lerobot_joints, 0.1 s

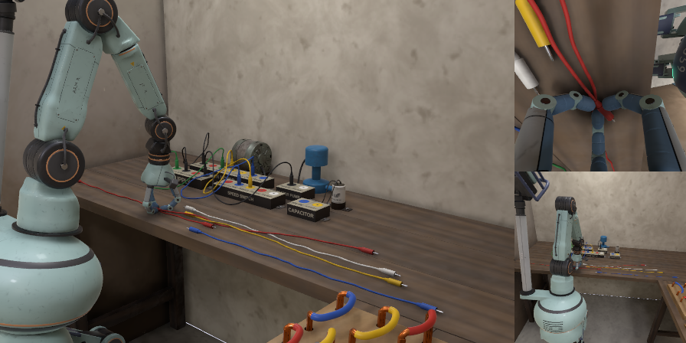R joints 10 3 142 16 27 -162, 253 -24 -2, -3 10 -99, -74 66 9, 11, tips 0 -16 130, 12 5 131, -11 2 131. Torso joints 134. Base. Camera -760 -1315 560, 72 64 -26, 66 -75 -1
{"j1.pos": 9.7, "j2.pos": 3.2, "j3.pos": 142.3, "j4.pos": 16.1, "j5.pos": 26.7, "j6.pos": -162.3, "grip.pos": 8, "thumb_x.pos": 0.0, "thumb_y.pos": -16.0, "thumb_z.pos": 130.0, "index_x.pos": 11.9, "index_y.pos": 5.1, "index_z.pos": 131.3, "middle_x.pos": -11.0, "middle_y.pos": 2.4, "middle_z.pos": 130.9, "t1.pos": 133.8, "forward.pos": 0.0, "left.pos": 0.0, "turn_left.pos": 0.0}

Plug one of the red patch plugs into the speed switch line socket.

{"j1.pos": 9.7, "j2.pos": 2.7, "j3.pos": 142.3, "j4.pos": 15.9, "j5.pos": 27.3, "j6.pos": -162.0, "grip.pos": 0, "thumb_x.pos": 0.0, "thumb_y.pos": -9.9, "thumb_z.pos": 126.9, "index_x.pos": -2.1, "index_y.pos": -0.8, "index_z.pos": 123.1, "middle_x.pos": 1.2, "middle_y.pos": -1.1, "middle_z.pos": 123.2, "t1.pos": 133.7, "forward.pos": 0.0, "left.pos": 0.1, "turn_left.pos": 0.0}
